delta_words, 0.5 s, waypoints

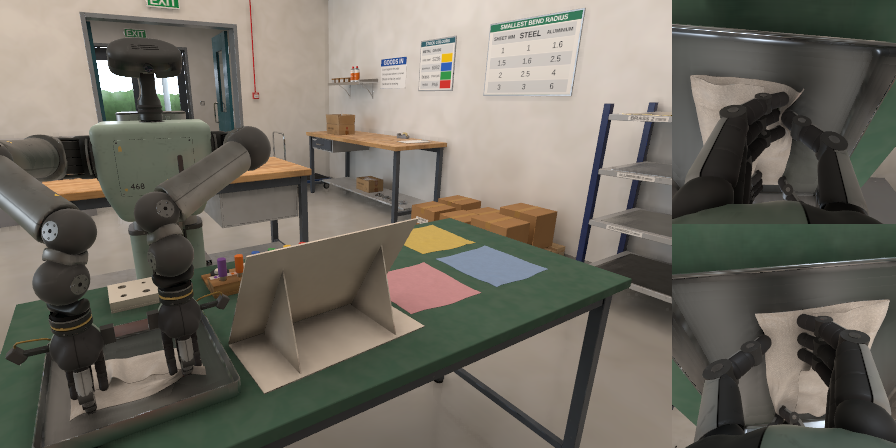R -444 515 617, -3 100 6, -51 -7 86, 30, tips 0 -24 144, 23 23 146, 0 23 146, -23 23 146. L -294 505 687, 0 100 0, 50 0 -87, 0, tips 0 6 143, 23 -4 145, 0 -11 147, -23 -4 145. Base. Camera 537, 0 30 95, 100 0 0

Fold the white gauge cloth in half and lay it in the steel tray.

R left 1 down 2 away 2 tipaway 0 close 26t500515496i500490498m500490498r500490498 L right 0 tipaway 1t500494498i500499500m500507497r500501500 B500500500
